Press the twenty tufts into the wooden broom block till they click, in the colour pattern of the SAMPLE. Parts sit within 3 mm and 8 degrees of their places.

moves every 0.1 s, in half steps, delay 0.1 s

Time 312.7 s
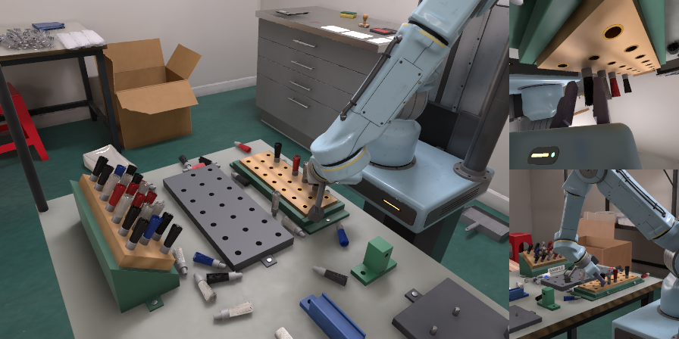C532 R540613418496574567400497497025e585508401

R496466501
R497454500
R495450496500502500500
R482456486499506498500
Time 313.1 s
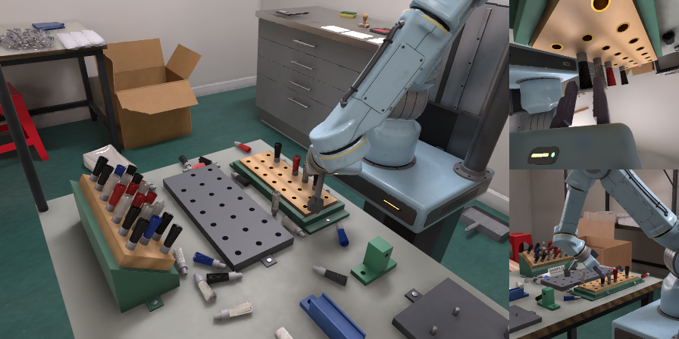C532 R539606418496574567400498497025e586504405

R465468471497510500500
R446486456494514499500
R430500443492518499500
R425512439490520500500
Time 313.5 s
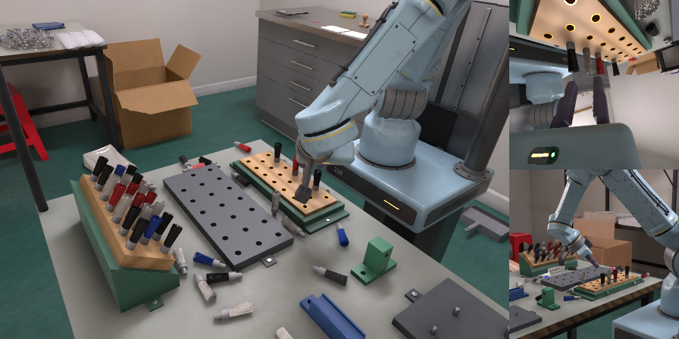C532 R532599412501576565400498504025e583504406

R430524443490518500500e435548472
R445532454492514499500
R462532471494510499500
R481524482497506500500
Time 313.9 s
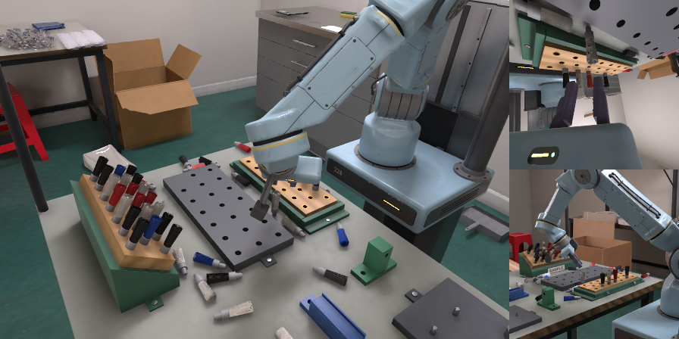C532 R517603400510580559401500517025e570513400

R491512492
hold
hold
hold
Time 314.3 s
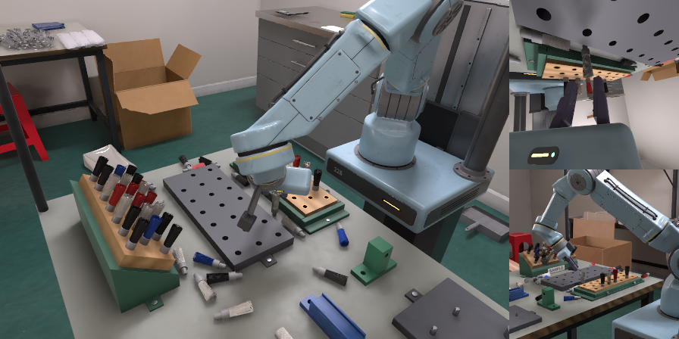C532 R514607398512580558402500520025e567517398

R503518510
R506536521
R506540521
R503534518
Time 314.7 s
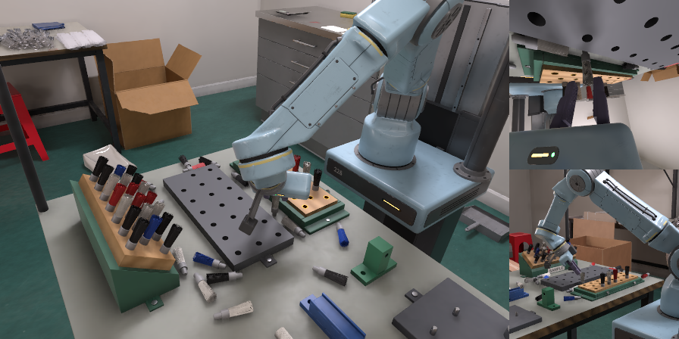C532 R515611401512580558402500520025e567518398

R503528513
R503524510
R504516505
R503506500
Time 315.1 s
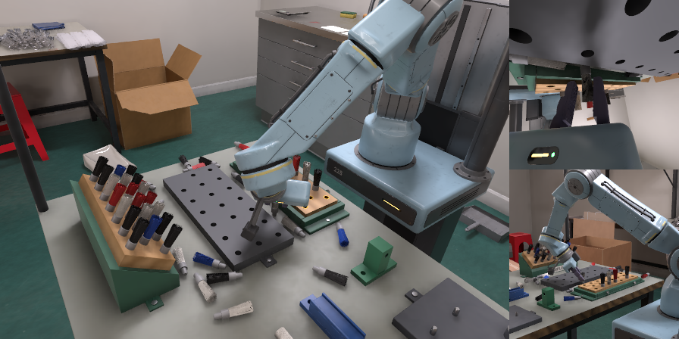C532 R516617404512580558402500520025e565520396

hold
hold
R500500500500500500475
hold
hold
